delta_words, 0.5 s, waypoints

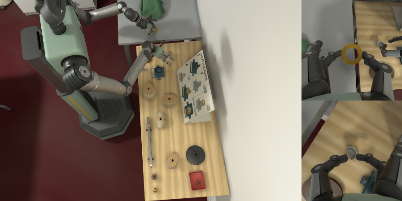R 45 1506 944, 49 84 23, 59 -12 -80, 18, tips 0 -18 129, 23 102 129, 0 17 131, -23 101 131. L -31 1417 1109, 68 73 -2, -2 0 -100, 46, tips 0 33 144, 23 -78 145, 0 -31 146, -23 -78 145. Base. Camera 1548, -3 94 35, 100 4 0

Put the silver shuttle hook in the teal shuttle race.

R left 1 up 1 near 1 cw 10t500500500i500500500m500500500r500502498 L right 0 tipaway 0 close 14t500468488i500500500m500547477r500500500 B500500500
